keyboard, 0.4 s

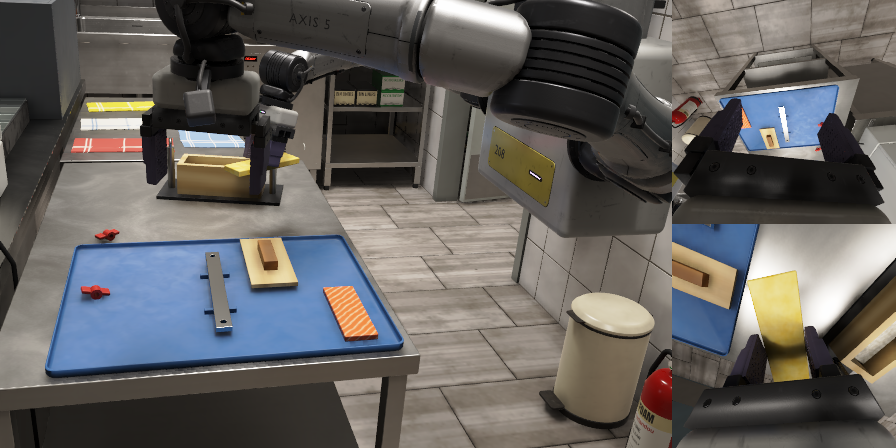R -123 422 1338, -21 96 -21, -71 0 71, 49. L -118 236 681, -1 100 2, -100 -1 8, 94. Base. Camera 1415, 2 39 92, 100 -6 0

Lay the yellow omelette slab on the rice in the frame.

R> a40 r12 w56 e17 x3
